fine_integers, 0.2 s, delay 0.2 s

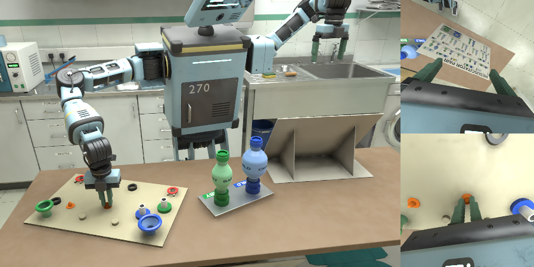R 399 -492 34, -1 0 -100, 23 97 0, 13. L 339 391 462, 0 0 -100, 0 100 0, 110. Base. Camera 1298 -424 700, -86 27 -43, 30 95 -1
39918,-49169,3352,-3602,-31152,60,1258,33942,39076,46212,3,-31388,-24,11000,0,0,0

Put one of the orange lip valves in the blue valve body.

40840,-42758,6503,-3600,-31166,60,976,33923,39098,46224,2,-31392,-20,11000,-9,-16,-1
